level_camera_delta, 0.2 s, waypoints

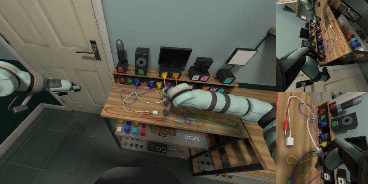R 164 439 338, 38 90 19, -44 0 90, 8, tips 14 26 90, 15 54 91, 6 38 52. L -291 338 295, -16 90 40, -93 0 -37, 15, tips 14 -20 90, 14 -59 92, 5 -37 62. Base. Head 0 41. Camera 1365, 0 75 66, 100 0 0

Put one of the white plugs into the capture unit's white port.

R558495488500474500492t501517491i504483490m500500500 L500500500500500500501t500500500i500500500m500500500 B500500500
